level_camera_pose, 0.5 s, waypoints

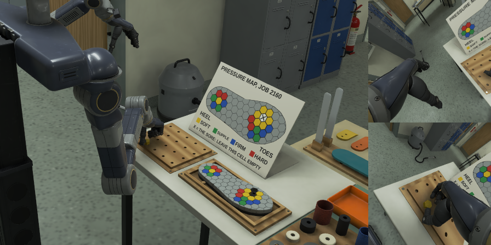R -82 973 1559, 0 100 0, 42 0 91, 18, tips 17 24 106, 17 69 108, 6 44 74, -10 40 66, -21 40 59. L -192 676 1751, 0 100 0, -76 0 -64, 96, tips 15 12 123, 21 -106 124, 4 -106 125, -13 -107 122, -28 -104 102. Base. Camera 1846, 3 49 87, 100 -6 0
R480743640500600500542500591018t500500500i500500500m500500500r500500500l500500500 L452669688500600500424500436096t500500500i500500500m500500500r500500500l500500500 B500500500

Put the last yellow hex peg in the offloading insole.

R480744639500600500542500591008t500505500i501490500l499500500
